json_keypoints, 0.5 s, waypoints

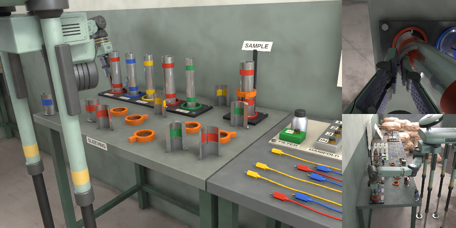R 681 418 91, 0 -23 -97, 1 -97 23, 5. Base. Camera -286 -824 412, 71 62 -34, 64 -76 -5
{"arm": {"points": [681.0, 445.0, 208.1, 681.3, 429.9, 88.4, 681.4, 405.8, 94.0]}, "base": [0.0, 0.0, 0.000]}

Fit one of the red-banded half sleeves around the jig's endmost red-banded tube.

{"arm": {"points": [680.7, 444.2, 209.3, 681.3, 437.3, 87.8, 681.4, 398.5, 96.5]}, "base": [0.0, 0.4, 0.000]}
